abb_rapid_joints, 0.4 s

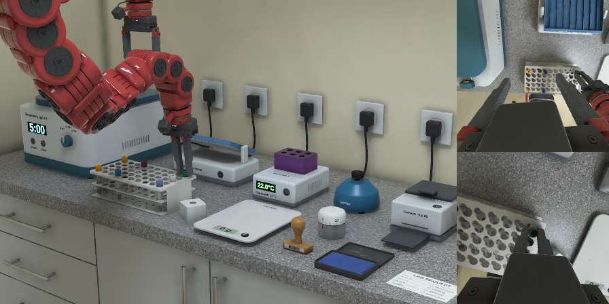R joints 19 13 -27 17 -42 -35 -10, 644 -57 998, 15 3 -99, 21 -98 0, 15. L joints 17 33 -13 4 5 -38 18, 715 146 1226, 0 0 -100, 14 -99 0, 80. Torso joints 871. Camera -715 -1274 1570, 75 60 -28, 62 -79 -2
T_ROB_R: MoveAbsJ [18.7,12.7,-27.1,16.7,-42.2,-34.6,-9.8], vmax, fine, tool0;
T_ROB_R: g_MoveTo 15.0;
T_ROB_L: MoveAbsJ [17.0,33.4,-12.6,3.8,4.9,-38.0,17.7], vmax, fine, tool0;
T_ROB_L: g_MoveTo 80.0;
Set_torso [871.1];

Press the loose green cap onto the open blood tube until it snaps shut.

T_ROB_R: MoveAbsJ [19.6,12.8,-26.5,15.7,-40.5,-33.7,-8.4], vmax, fine, tool0;
T_ROB_R: g_MoveTo 0.5;
T_ROB_L: MoveAbsJ [15.3,34.0,-11.5,2.6,5.2,-37.2,17.0], vmax, fine, tool0;
